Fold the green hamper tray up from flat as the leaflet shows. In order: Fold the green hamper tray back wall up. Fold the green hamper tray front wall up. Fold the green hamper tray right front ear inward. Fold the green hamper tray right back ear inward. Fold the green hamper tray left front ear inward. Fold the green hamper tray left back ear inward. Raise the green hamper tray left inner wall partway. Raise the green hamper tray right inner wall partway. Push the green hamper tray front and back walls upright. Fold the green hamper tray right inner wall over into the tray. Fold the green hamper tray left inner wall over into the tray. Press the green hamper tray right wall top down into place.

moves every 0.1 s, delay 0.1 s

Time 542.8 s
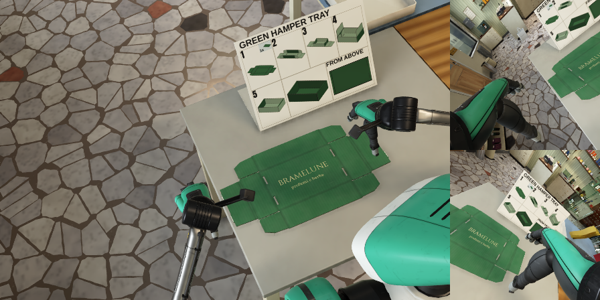C556 R557770438501600500465500594096t515488623i521606624m504606625r487607622l472604602e646749414 L459766387500600499535499406096t515512623i521394624m504394625r487393622l472396602e444759294

R501500499e502499501 L500500498e501509504
L501498498
hold
hold
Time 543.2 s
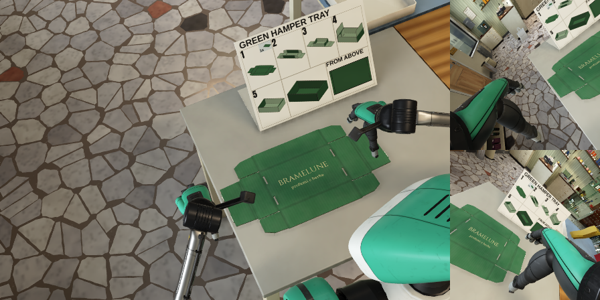C556 R557771438500600500465500594096t515488623i521606624m504606625r487607622l472604602e647750414 L459767386500600499535499406096t515512623i521394624m504394625r487393622l472396602e444764296

hold
hold
Li498500500m500512501r500507501l500501501
Li496500500m500543488r500533498l502518507
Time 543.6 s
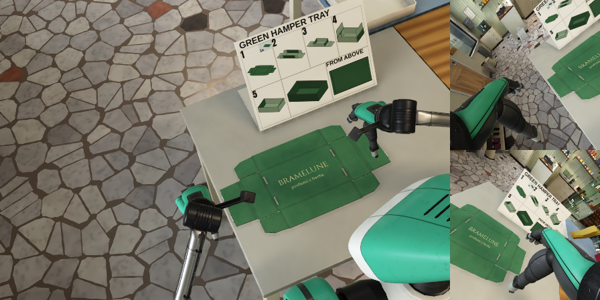C556 R557771438500600500465500594096t515488623i521606624m504606625r487607622l472604602e647750414 L459768387500600499535499407096t515512623i521394624m504394625r487393622l472396602e444764296

Li495500500m502558464r502561474l505549500
Lm502542455r502553453l507562474
Li498500500m502518467r504528453l505541454
Lr502506474l503513460
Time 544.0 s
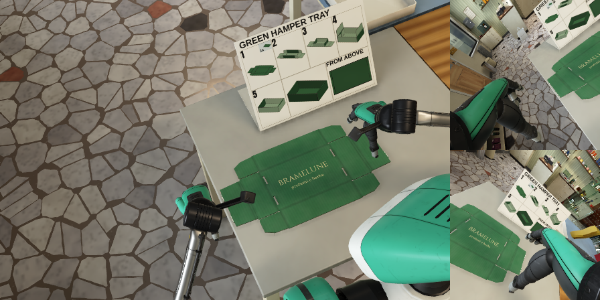C556 R557771438500600500465500594096t515488623i521606624m504606625r487607622l472604602e647750414 L459767387500600499535499407072t515512623i516396624m506454585r490458585l478457590e444764296

Lm500502493r500501492l500500481
Lr500500495l500500494
Lm500500497
Ri498500500m500488501r500494501l500499500 Lr500500498
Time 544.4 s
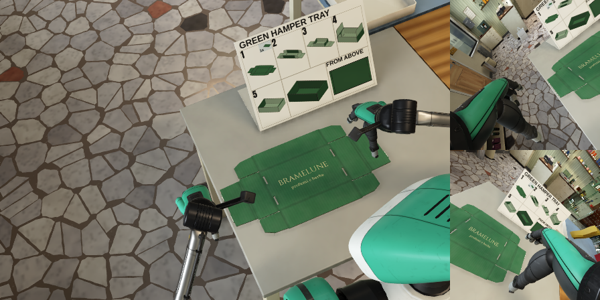C556 R557771438500600500465500594096t515488623i521606624m504606625r487607622l472604602e647750414 L459767387500600499535499407072t515512623i515394624m506457575r490460568l478461560e444764296

Ri496500500m500457488r500467498l502482507 Lr500500499
Ri495500500m502442464r502439474l505451500
Rm502458455r502446453l507438474
Ri498500500m502482467r504472453l505459454
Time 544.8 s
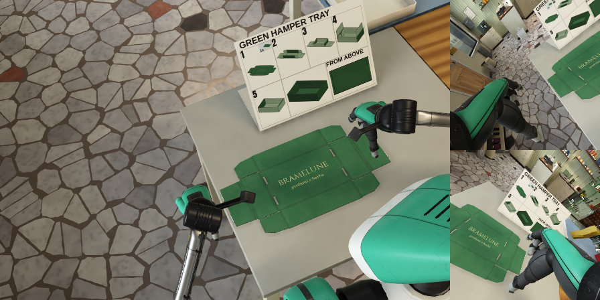C556 R557771438500600500465500594076t515488623i517605624m505552601r487554607l474566607e647750414 L459767387500600499535499407072t515512623i515394624m506457574r490460567l478461560e444764296

Rl503486462
Rm500498493r500499492
Rr500500495l501501493
Rm500500497r500501496l500501497
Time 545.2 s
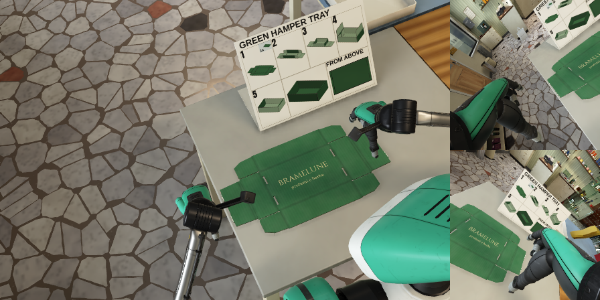C556 R557771438500600500465500594072t515488623i515606624m506543575r490540569l479539562e647750414 L459767387500600499535499407072t515512623i515394624m506457574r490460566l478461560e444764296

R498501498499500502500l500500498
R494503495496500504500r500500499
R490505491493500507500e502501499
R486506487490501511500e503502498
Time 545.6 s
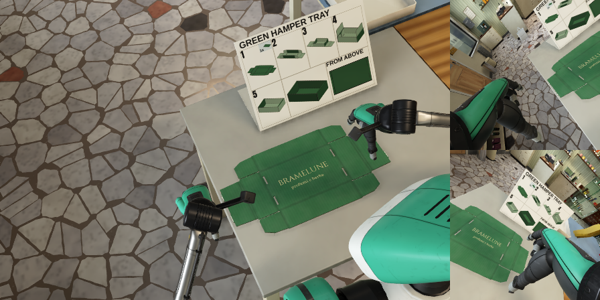C556 R555772437497600496465503594072t515488623i515606624m506543574r490540566l478539560e647750414 L459767387500600499535499407072t515512623i515394624m506457574r490460566l478461560e444764296

R482507483486502515500e505504497
R478506478482503518500e505506496
R476504474478504520500e505507496
R474500471473506523500e507507495
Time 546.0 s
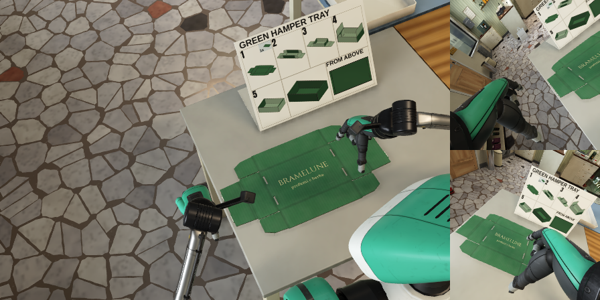C556 R546774427475593474466517593072t515488623i515606624m506543574r490540566l478539560e648752413 L459767387500600499535499407072t515512623i515394624m506457574r490460566l478461560e444764296

R473495469468508525500e508509494
R472486469463511526500e508509493
R473479471458514527500e509509492
R476471477452516527500e510509492
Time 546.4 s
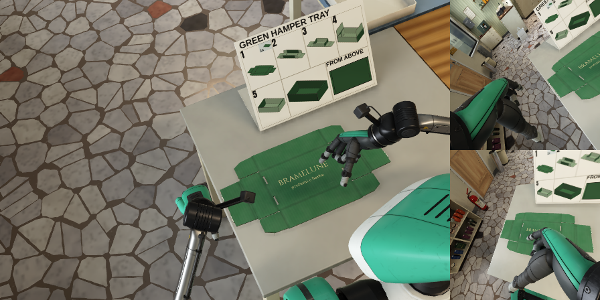C556 R532768411438549439467554577072t515488623i515606624m506543574r490540566l478539560e652756411 L459767387500600499535499407072t515512623i515394624m506457574r490460566l478461560e445764296

R480463487447518527500e510510491
R485458500442521526500e510510490
R491457514438522526500e511510489
R499460529434523525500e511510489
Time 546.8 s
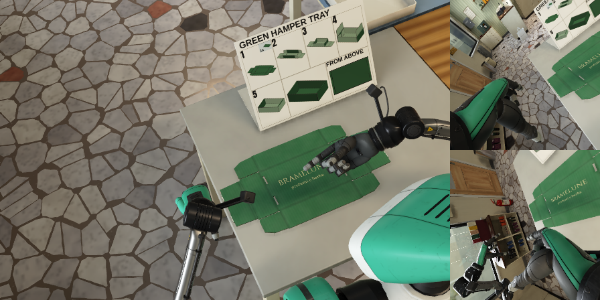C556 R525751409417483447460585535072t515488623i515606624m506543574r490540566l478539560e655759408 L459767387500600499535499407072t515512623i515394624m506457574r490460566l478461560e445764296

R507468545430524524500e511509488
R515480557428524524500e511509488
R522492562428524525500
R527503559429523525500
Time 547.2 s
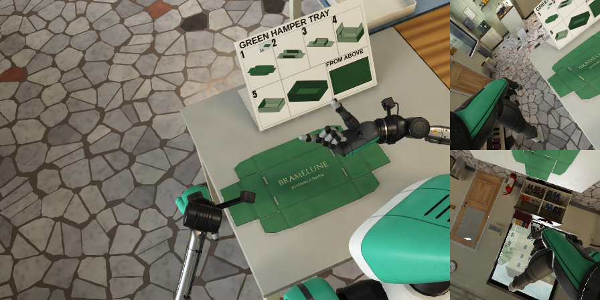C556 R528738431425439523434568468072t515488623i515606624m506543574r490540566l478539560e659762404 L459768387500600499535499406072t515512623i515394624m506457574r490460566l478461560e445764296

R531515553430522525500
R534529546432523525500
R536544538434524524500
R536555527436525522500
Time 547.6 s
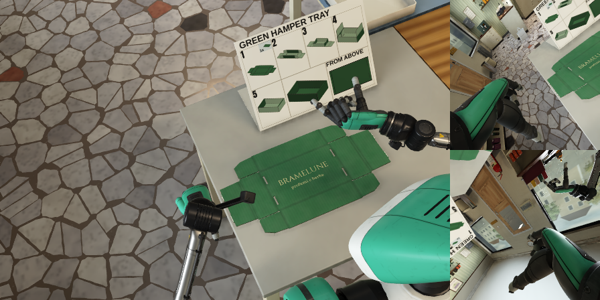C556 R542748456460482590409499459072t515488623i515606624m506543574r490540566l478539560e663763400 L459767387500600499535499407072t515512623i515394624m506457574r490460566l478461560e444764296

R533559517439526520500
R526550511446527519500e495505502
R514533509454526518500e485506512
R502518507460524517500e476507519
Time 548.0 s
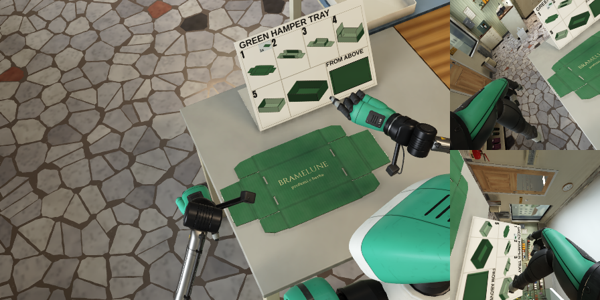C556 R556774464492560580412459522072t515488623i515606624m506543574r490540566l478539560e662766399 L459767387500600499535499407072t515512623i515394624m506457574r490460566l478461560e445764296

R494511503464522515500e471507522
R490507496467519512500e470504521
R489506490470516509500e471502518
R489502486473514506500e473499516
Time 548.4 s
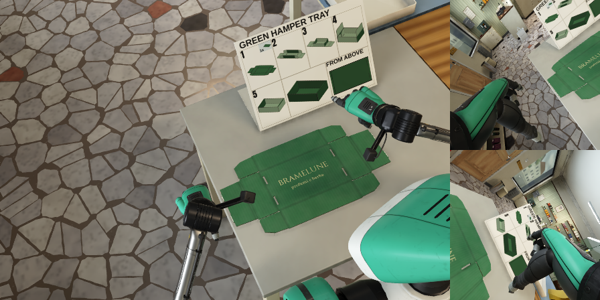C556 R553779461497590543431467564072t515488623i515606624m506543574r490540566l478539560e650769407 L459768387500600499535499407072t515512623i515394624m506457574r490460566l478461560e444764296

R490500483476512504500e475498514
R491499482479509502500e478497512
R492499483482507501500e481497510
R493497485486506500500e484497509
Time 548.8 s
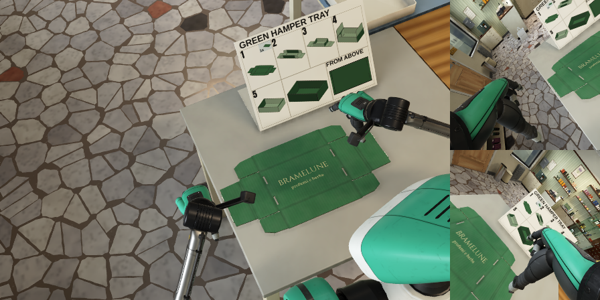C556 R549779454499599516441486580072t515488623i515606624m506543574r490540566l478539560e643768411 L459768387500600499535499407072t515512623i515394624m506457574r490460566l478461560e445764296

R495497487489505500500e487497507
R497498491492503500500
R498498495495502500500
R499499497
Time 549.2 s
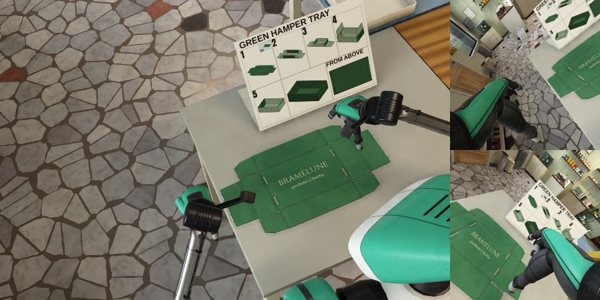C556 R548779448500600501447499585072t515488623i515606624m506543574r490540566l478539560e637767414 L459768387500600499535499407072t515512623i515394624m506457574r490460566l478461560e444764296

hold
hold
R494506506499500499500t500501500i500499500 L510506508501508502500
R489512513498500499500t500504501i500496501 L520513517502516504500t500499500i500501500
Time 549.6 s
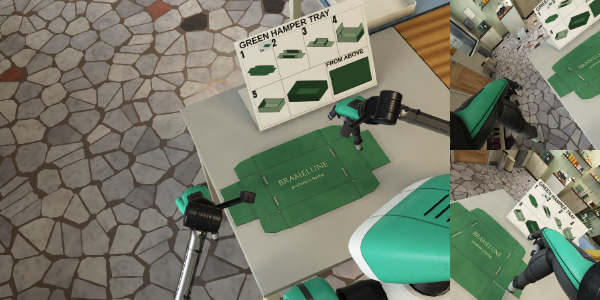C556 R547779448500600500447500585072t515488623i515605624m506543574r490540566l478539560e637767414 L459768387500600499535499406072t515512623i515394624m506457574r490460566l478461560e444764296

R486515517498500499500t500523504i500478504m500500498r500501498l501501498 L525516522502519504500
R486515517498500499500t500508501i500493501m501500500r500501500l501500500 L525515523502519504500t500499500i500501500
R486514516498500499500t500507501i500492501m500500499r500500499l500500499 L526515522502519504500
R486514515499500499500t500512500i500487500m500500497r500500497l500500498 L526516522502519504500t500498501i500502501
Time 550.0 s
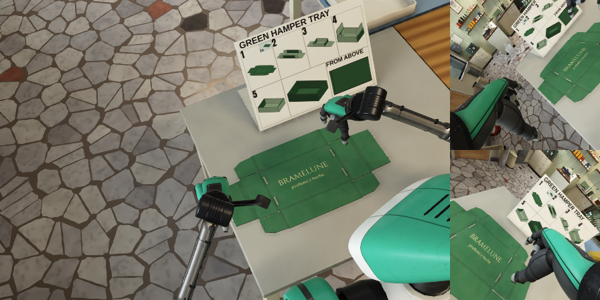C556 R541785455502600496447504585051t515502626i515592626m506543574r490541565l479539559e630768415 L469774396493600502508502400070t515511623i515396624m506457574r490460566l478461560e443763300

R486514515499500499500t500499499i500500499m500500501r500500501l500500501 L526516522503519504500t500500501i500500501
R486514516498500499500t500497499i500503499m500500502 L526516522503519505500t500498501i500502501
R486514516498500499500t500496498i500505496r500500502 L525516522503519505500t500500501i499500500
R486515515499500499500t500501498i500498495 L525516522502519504500
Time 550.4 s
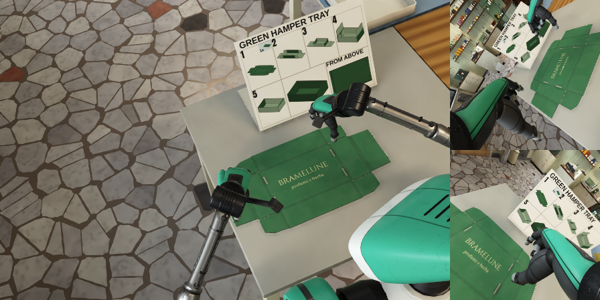C556 R535791461504600493447508585049t515503625i515590626m506543574r490540566l479539560e623768416 L479781406488599507480504402068t515510624i515398625m506457574r490460566l478461560e445770310

R486514515499500499500t500503497i500496493 L525516521502519504500i500499500
R486514516498500499500t500505492i500496492 L525515521503519504500
R486514516i500496492 L524515521503519504500
R486514515499500499500t500505491i500496492 L524516521502519504500t500499500i500501500
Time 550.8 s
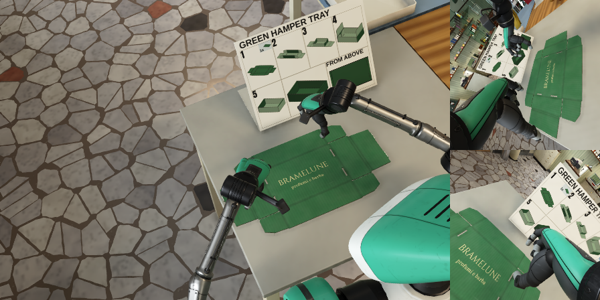C556 R528799468506599490447512584040t515509618i515583615m506543574r490540566l479539560e612768417 L490789417485598514450505414068t515510624i515397625m506457574r490460566l478461560e450777322

R486514515499500499500t500505491i500496492 L525516521502519505500
R486514515498500499500t500505492i500495495 L525515521502519505500
R486515513t501505495i501495498 L524515521503519504500
R485516510499500499500t501504497 L524516521503519504500t500499500i500501500
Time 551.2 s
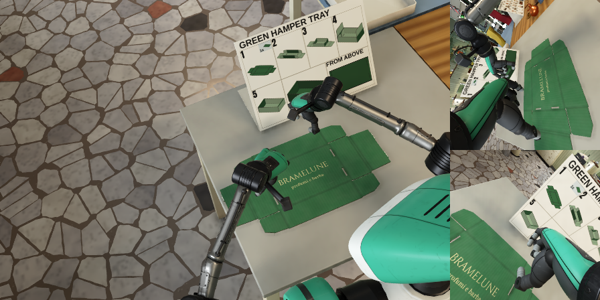C556 R523804473508599487448515584031t516514608i516578608m506543574r490540566l479539560e605766416 L499794426483596520430502429066t515509624i515398625m506457574r490460566l478461560e454780330

R485517506t500504499i500497499m500500499r500500499l500500499 L524516520502519504500
R484517502t500508498i501492498m500500497r500500497l500500497 L523515520502518504500i500501501
R484518500t500501500i500501500m500501500r500499500l501500500 L522518519502518504500
R484518498m500500501r500500501l500500501 L520523517502517504500
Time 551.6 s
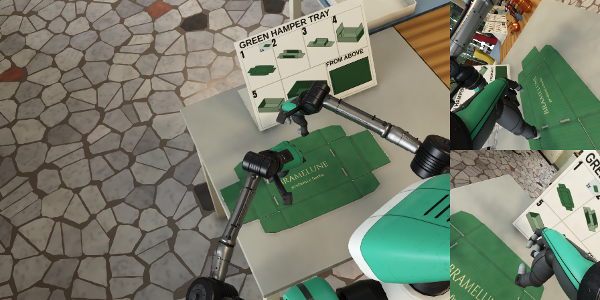C556 R516811475509599486447517583021t516521606i517571606m506544573r490540564l478539558e596765414 L508801435484595527413499451065t515508624i515399625m506457574r490460566l478461560e460782340

R484519497i499504501 L512533511502510502500
R485518496 L505541504501503501500
R490511497 L501529500
L501510500
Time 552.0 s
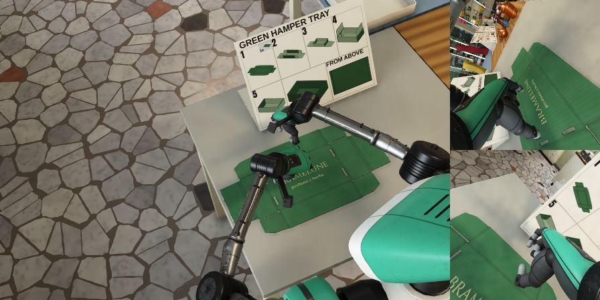C556 R510820474509599487447516583026t516519607i516575608m506544574r490540566l478539560e588766411 L513817440485594530408497462065t515507624i515399625m506457574r490460566l478461560e466786344

L500500500
hold
hold
hold
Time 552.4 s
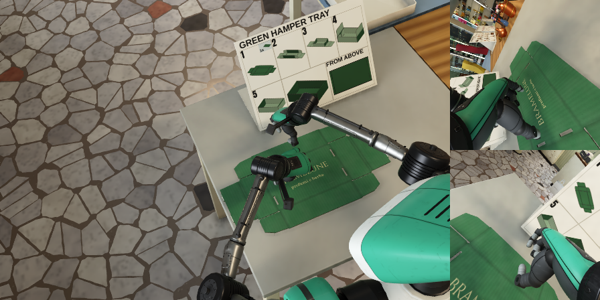C556 R510819474509599487447516584026t516519607i516575608m506544574r490540566l478539560e588766411 L513817440485594530408497462065t515507624i515399625m506457574r490460566l478461560e466786343

R501518500 L501512499
R502533499500501500500 L502522499500501500500
R502531499 L501523499
R501516499 L500516500
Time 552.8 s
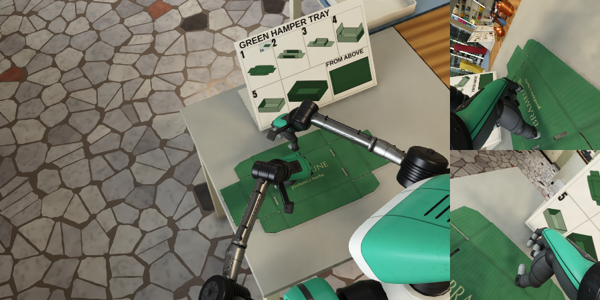C556 R510829474509599486448516584026t516519607i516575608m506544574r490540566l478539560e586769409 L513824440485594530407497463065t515507624i515399625m506457574r490460566l478461560e467788342

R500509499 L500513500
R501508499 L501511499
R500506499 L500510499i501500500
hold
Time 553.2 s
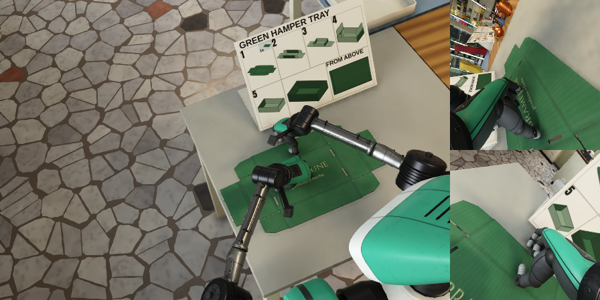C556 R510832473509599487448515584026t516519607i516575607m506544574r490540566l478539560e586770408 L513826439486594532407499463065t515508624i513399625m506457574r490460566l478461560e467789341

R500504500499500500500
Li504500501
L499510500t500499501
R500503500i500501502 L499513500i505499500
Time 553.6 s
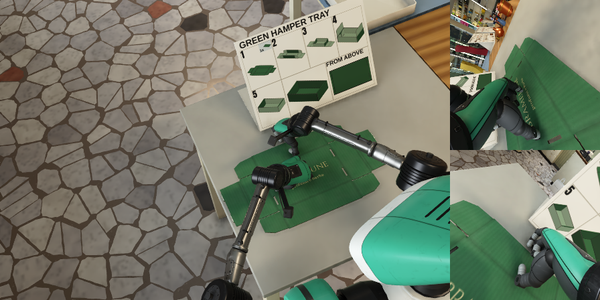C556 R510832473508599487448515584026t516519607i516575607m506544574r490540566l478539560e586770408 L513826439487594532407500462065t515508624i513400625m506457574r490460566l478461560e467789341

R501502500 L499516500t501499501
R501503497e506500502 L499516500i505498500
R502504495 L498516500i504498500
R503504495 Lt501494502i503503501m500500499r500500499l501499499
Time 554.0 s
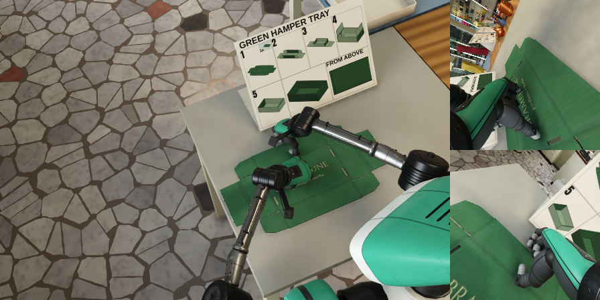C556 R510832472508599488448515584026t516519607i516576608m506544574r490540566l478539560e587770409 L514826440487593533407500462065t514509624i513401625m506457574r490460566l478461560e467789341

R503504495 Lt501489503i502507502m500500497r500500497l501499497
R503504495 Lt502487503i503510503
R503505496i500497501 Lt502487503m500500497r500500497l501500497
Ri500495500 L498516501m500500497r500500497
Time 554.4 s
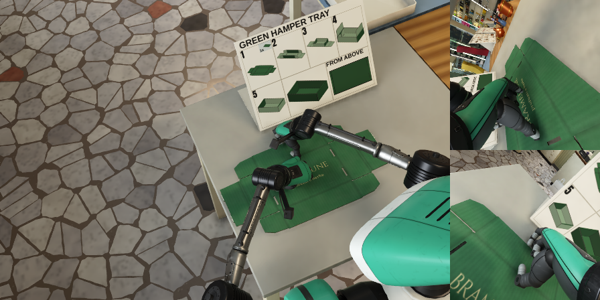C556 R511831470508599488448514584028t516519607i516580608m506544574r490540566l478539560e591772410 L514826439487594533407500462064t513508624i512401625m506457572r490460564l479460557e467789341

Ri501493500 Lm500500497r500500497l500500498
Ri501492499
Ri501491499 Lm500500497r500500497l500500498
R502505498i501490499
R502502497i501489499 Lm500500497r500499497l500499498
R503500496i502488498
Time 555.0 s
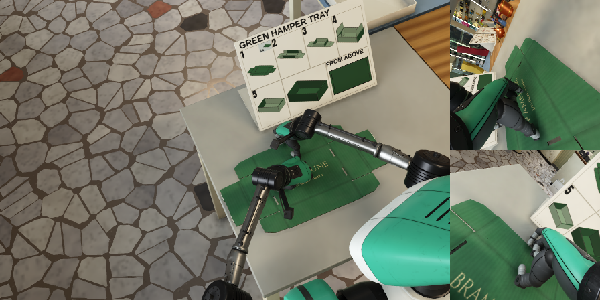C556 R511831470508599488448515584029t516519607i515581609m506544574r490540566l478539560e592772410 L514826439487594533407500463064t513508624i512401625m506457566r490460559l479460553e467789341

R503499496i502486497 Lm500499497l500499498
R502498497i503484496 Lr499499499l500499499
R502498497i503482495
R502498497i503480494
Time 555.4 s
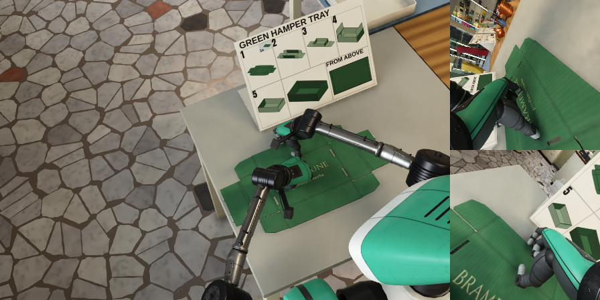C556 R512829469508599487448515584030t516519607i515583610m506544574r490540566l478539560e593772410 L514826439487594533407500463064t513508624i512401625m506456563r490459557l478459551e467789341

R502498496i503479493 Lm500499500r500499499l500499499
R502498496i503478492
R502498495i504477491
R502498494i504476491
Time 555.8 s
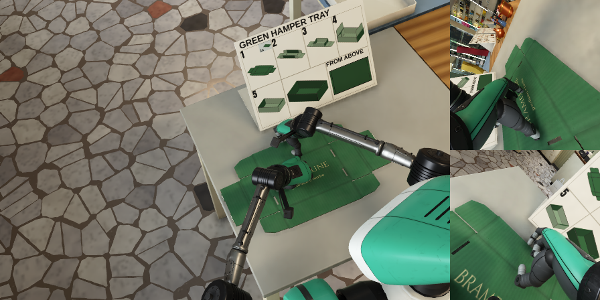C556 R512827469508599488448515584030t516519607i515582609m506544574r490540566l478539560e594772411 L514826439488594533407501463065t514508624i513401626m506455563r490458556l478458551e467789341

R502499494i504476490
R502499493i505475490
R502499492i505475490
R502500491i504475490
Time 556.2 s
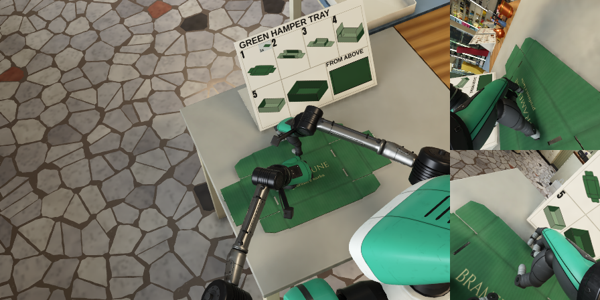C556 R512825469508599488449514585029t516519607i516580607m506544574r490540566l478539560e595772411 L514826439488594533407501463065t514508624i513401626m506455563r490458556l478458551e467789341

R502502490i504476491
R503505489
R502508490
Ri500493503
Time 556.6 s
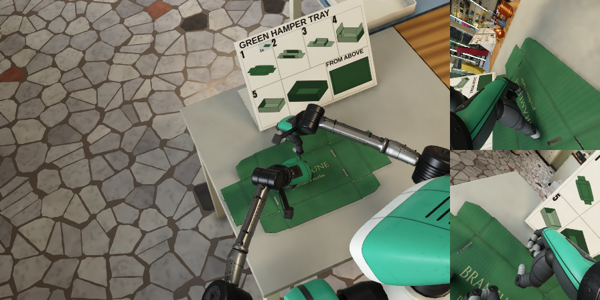C556 R513822467507599488449514585020t516519607i519563597m506543574r490540566l478539560e597772412 L514826439488594533407501463064t513507624i513401626m506455563r490458556l478458551e467789341

Ri499500508
Ri498506511
Ri497510512
Ri496513512
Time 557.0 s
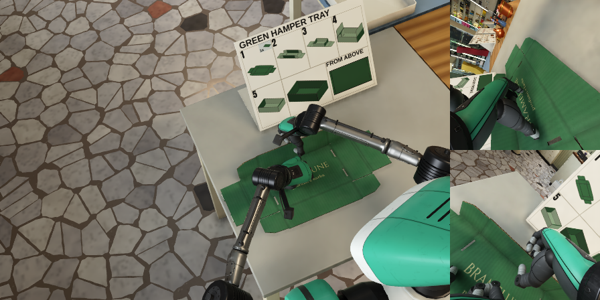C556 R513821466507599487449514585017t516519607i520558597m506544574r490540566l478539560e597772412 L514826439487594533407501463064t513507624i512401625m506455563r490458556l478458551e467789341

Ri496514512
Ri497512510
Ri498507507
hold
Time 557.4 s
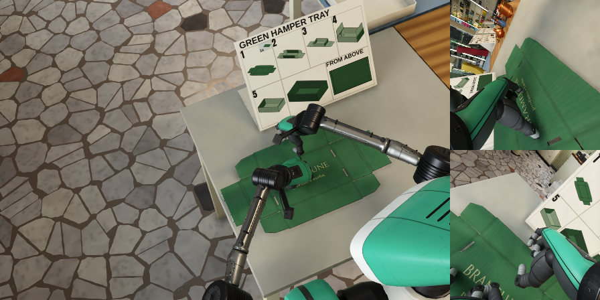C556 R513822466507599488449514585030t516519607i515584610m506544574r490540566l478539560e597773412 L514826439487594533407501463064t513507624i513401625m506455563r490458556l478458551e467789341

Ri501490500
R500506498i502486499
R500506500i502483498
R498507506i502481497 L497515501
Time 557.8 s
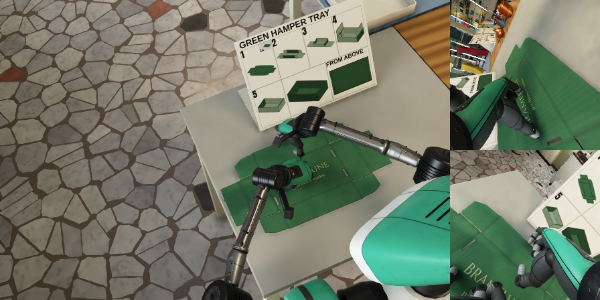C556 R513823466508599488449514585032t516518607i514588611m506544574r490540566l478539560e597773412 L514826439487594533407501463064t513507625i513401625m506455563r490458556l478458551e467789341

R498509512i503480496 L497514501
R502512517498499499500i503482495
R510514519499497499500i502487496
R521516517499494499500i501492497
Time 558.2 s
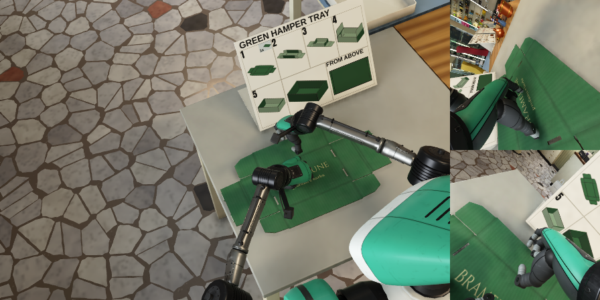C556 R512824470508599487448515584025t516519607i517573608m506544574r490540566l478539560e593771411 L514826439487594533407500463064t513506625i513401625m506455563r490458556l478458551e467789341

R529515513499493499500i500499499
R533511505499493500500i499502500
R533504498499493500500i499507502
R530498494499494499500i499507502
